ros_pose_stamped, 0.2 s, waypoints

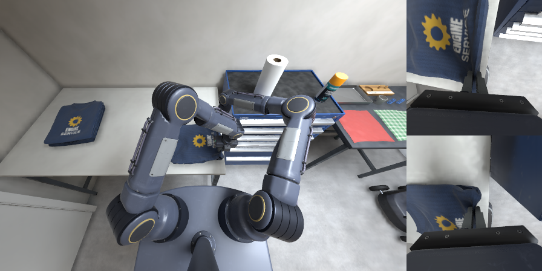R 558 -93 900, -4 14 -99, 4 -99 -14, 5. L 391 -99 900, 7 15 -99, 4 -99 -15, 9. Base. Head 0 57. Camera 44 -2 1587, 54 0 -84, 0 -100 0
right_pose: {position: {x: 0.5583, y: -0.0926, z: 0.8998}, orientation: {x: -0.997, y: -0.022, z: 0.020, w: 0.072}}
right_gripper: {position: 0.0055}
left_pose: {position: {x: 0.3911, y: -0.0994, z: 0.8998}, orientation: {x: -0.997, y: -0.018, z: -0.035, w: 0.074}}
left_gripper: {position: 0.0085}
base: {forward: 0.0000, left: 0.0000, turn_left: 0.000}
head: {pan: 0.000, tilt: 0.999}

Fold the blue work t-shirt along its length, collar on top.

right_pose: {position: {x: 0.5582, y: -0.0999, z: 0.8889}, orientation: {x: -0.997, y: -0.023, z: 0.021, w: 0.076}}
right_gripper: {position: 0.0043}
left_pose: {position: {x: 0.3911, y: -0.1067, z: 0.8887}, orientation: {x: -0.996, y: -0.018, z: -0.034, w: 0.076}}
left_gripper: {position: 0.0079}
base: {forward: 0.0000, left: 0.0001, turn_left: 0.000}
